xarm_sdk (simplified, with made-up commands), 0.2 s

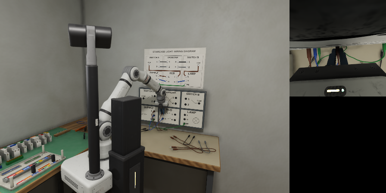R 56 -667 169, 12 -39 -91, -96 -29 0, 10. Base. Camera -730 605 556, 61 -78 -16, -79 -62 2
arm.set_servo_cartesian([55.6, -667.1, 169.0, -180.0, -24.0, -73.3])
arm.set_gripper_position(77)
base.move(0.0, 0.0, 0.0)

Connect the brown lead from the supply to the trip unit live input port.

arm.set_servo_cartesian([55.0, -665.6, 167.8, -179.8, -24.9, -73.4])
arm.set_gripper_position(178)
base.move(-0.1, 0.0, 0.0)
